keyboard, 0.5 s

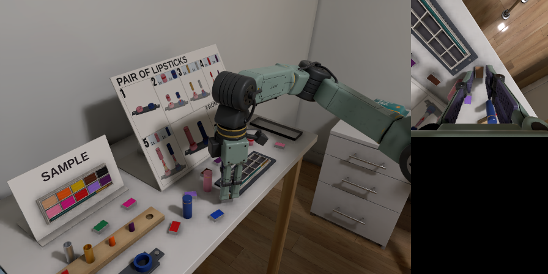R 63 488 596, 0 100 0, 26 0 -97, 25. Base. Camera 529, 1 51 86, 100 -2 0

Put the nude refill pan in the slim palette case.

> d1 f15 w1
